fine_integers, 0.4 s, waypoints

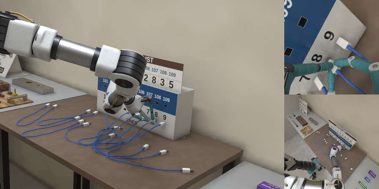R 711 -239 74, 78 0 -62, -62 0 -78, 6, tips 0 -3 196, 11 5 198, -11 6 198. Base. Camera -512 -1253 646, 72 64 -28, 68 -73 7
71120,-23866,7382,-16866,16890,-8156,571,0,-333,19567,1088,528,19843,-1096,569,19820,0,0,0

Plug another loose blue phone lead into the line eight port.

71825,-23950,7541,-16844,16881,-8185,941,0,-233,19567,-1612,-26,18735,1493,-61,18729,-1,-2,0
